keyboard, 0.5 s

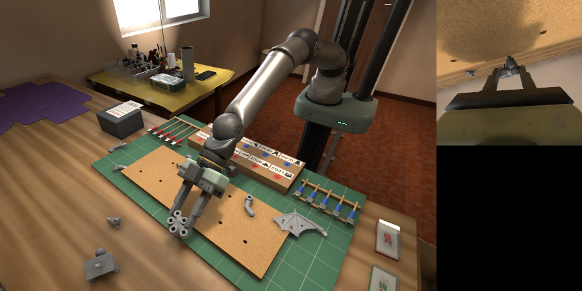R -78 433 304, -46 60 -65, 73 -17 -67, 45. Base. Camera 491, 0 61 79, 100 0 0

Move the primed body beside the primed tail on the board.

> a1 r14 w2 l1 x5
